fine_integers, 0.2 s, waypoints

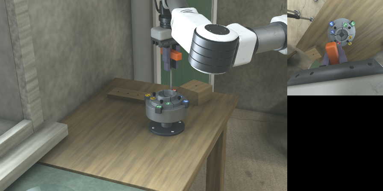R 594 -145 189, 0 0 -100, 84 54 0, 19. Base. Camera 695 1112 687, -1 -90 -43, -100 3 -3
59438,-14489,18920,-15079,-27534,-30,1930,0,0,0

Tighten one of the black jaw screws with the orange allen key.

59440,-14488,19220,-8629,-30179,-21,0,-8,-4,0
